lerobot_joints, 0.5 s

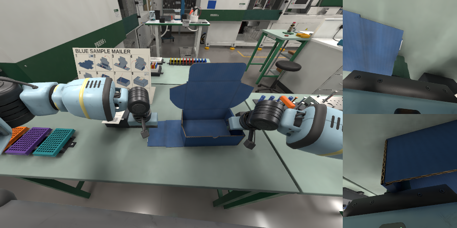R joints 104 55 -88 114 57 -71 58, 547 -248 24, 45 4 -89, -11 99 -1, 9. L joints 120 34 -105 106 82 -78 81, 496 150 13, 10 5 -99, -13 99 4, 0. Torso joints 404. Base. Head 5 46. Camera 194 8 460, 69 6 -72, 9 -100 0
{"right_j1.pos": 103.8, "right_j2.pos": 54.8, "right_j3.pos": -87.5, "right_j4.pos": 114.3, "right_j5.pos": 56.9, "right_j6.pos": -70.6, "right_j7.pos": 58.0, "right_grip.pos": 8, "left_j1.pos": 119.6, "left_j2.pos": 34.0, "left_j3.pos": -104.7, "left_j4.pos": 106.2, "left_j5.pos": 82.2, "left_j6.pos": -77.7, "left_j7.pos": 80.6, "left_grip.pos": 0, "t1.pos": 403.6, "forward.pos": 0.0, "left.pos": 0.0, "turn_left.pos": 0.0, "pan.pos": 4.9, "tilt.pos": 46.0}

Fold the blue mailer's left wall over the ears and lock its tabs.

{"right_j1.pos": 102.8, "right_j2.pos": 55.2, "right_j3.pos": -88.0, "right_j4.pos": 114.4, "right_j5.pos": 54.7, "right_j6.pos": -69.1, "right_j7.pos": 58.6, "right_grip.pos": 4, "left_j1.pos": 117.3, "left_j2.pos": 43.2, "left_j3.pos": -97.9, "left_j4.pos": 110.5, "left_j5.pos": 85.5, "left_j6.pos": -67.2, "left_j7.pos": 76.0, "left_grip.pos": 0, "t1.pos": 403.3, "forward.pos": 0.0, "left.pos": 0.0, "turn_left.pos": 0.0, "pan.pos": 4.9, "tilt.pos": 46.0}
